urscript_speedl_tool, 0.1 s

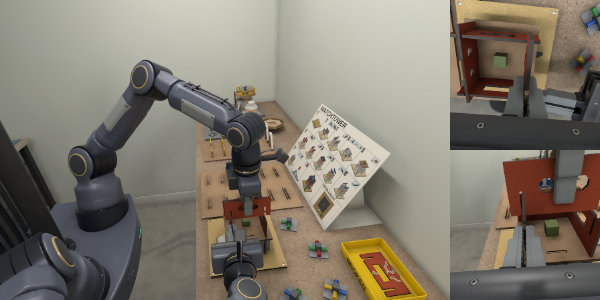R -15 505 476, -9 21 97, 100 -1 9, 3. L 28 459 500, 0 100 0, 10 0 -99, 4. Base. Camera 627, -3 49 87, 100 7 0

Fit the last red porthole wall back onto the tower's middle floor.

speedl(in_tool([0.000, 0.000, 0.000, 0.00, 0.00, 0.00]), a=5) # right
rq_move(254) # right
speedl(in_tool([-0.002, 0.007, 0.044, 0.00, 0.00, 0.00]), a=5) # left
rq_move(255) # left
set_base([0.000, 0.000, 0.00])
